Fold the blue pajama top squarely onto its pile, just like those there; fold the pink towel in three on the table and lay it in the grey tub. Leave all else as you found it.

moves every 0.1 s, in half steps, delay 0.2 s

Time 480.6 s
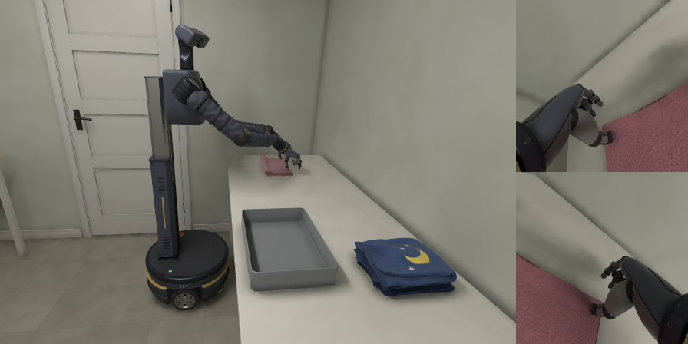C520 R562637649514599502598486511037t515511624i515582625m506543574r490540566l478539559e484575581 L555637708514599502402514489037t515489625i515418625m506457574r490460566l479461560e447584726

hold
R499500502t500504500i500496500 Lt500496500i500504500
R491498506499494502500t500507500i500493500r500500499l501500500 L494498491499506502500
R482498512499488504500t500503500i500497500r500501500 L487498481499514504500t501486498i501514498m500500497r500500498l500500498
R480498515498484506500t500508499i501492499m500500499r500500499 L483498479500518507500t500498500i500503500m499500500r500500499l500501500
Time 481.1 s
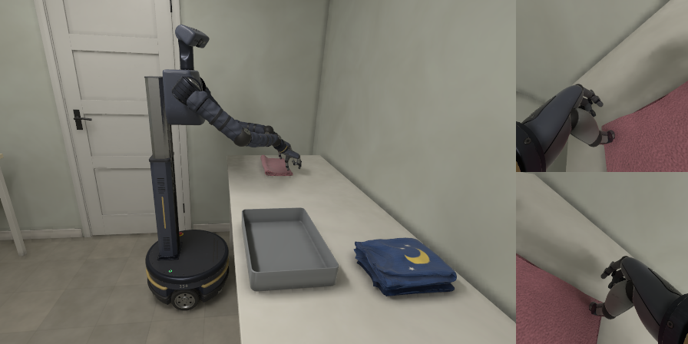C520 R561637650513599502598487513032t515515624i515579625m506543574r490540566l478539559e484575581 L555637708514599501401514490033t515486625i515420625m506457574r490460566l479461560e447584726

R479498517497480508500t500499500i500501500m500500501r500500501 L485496480501520508500t500502500i500498500m500500501r500500501
R481498516497478508500 L488496479500522510500i499494501r500500501l500500501
R484500513499478509500m500500501 L490498483499522509500
R489498509499480509500 L494500488499522509500
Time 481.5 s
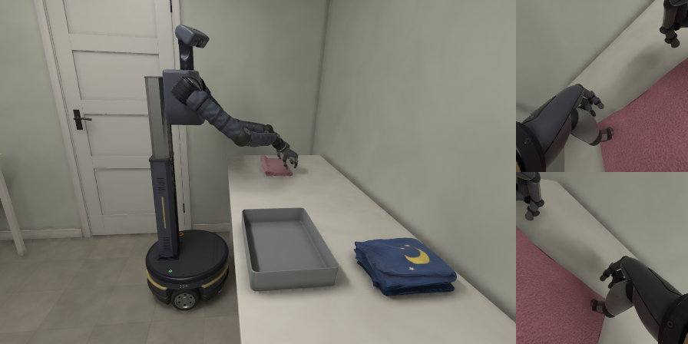C520 R557636653508600501596492527028t515517624i515577625m506543575r490540566l479539559e485575580 L552636703508600500400508505030t515484624i515423625m506457574r490460566l478461560e448582729

R494500505499482509500 L496502492500520510500
R498512503496488512500 L501510496502514511500
R502522501495494514500 L501522498501506513500
R503516502 L501516498500502510500
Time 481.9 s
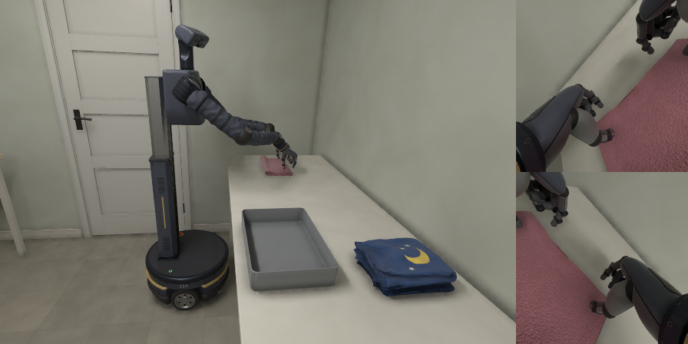C520 R555637655501600500592499539030t515515624i515578625m506543575r490540567l479539559e486573581 L550637701501600500402501518031t515485624i515422626m506457575r490460566l478461560e451579729

hold
hold
hold
R498500499 L500500500
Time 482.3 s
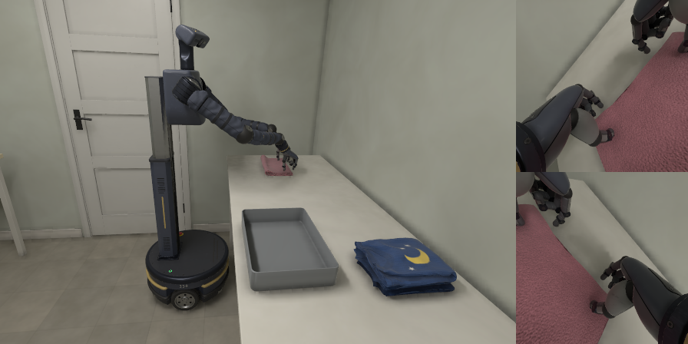C520 R555639655497600499592503539030t515515624i515578625m506543575r490540567l479539559e486572583 L550640701496600500402496519031t515485624i515422626m506457575r490460566l478461560e453579728

hold
R500506500 L500506500
R500510500499500502500 L500510500
R500512500 L500512500
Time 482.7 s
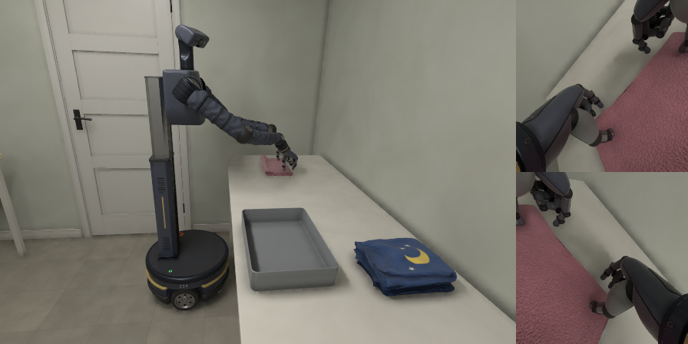C520 R555640655497600499592503539030t515515624i515578625m506543575r490540567l479539559e486572583 L550640701496600500402496519031t515485624i515422626m506457575r490460566l478461560e453579728

R500510500 L500510500
L500508500
R500506500
Rt500499500
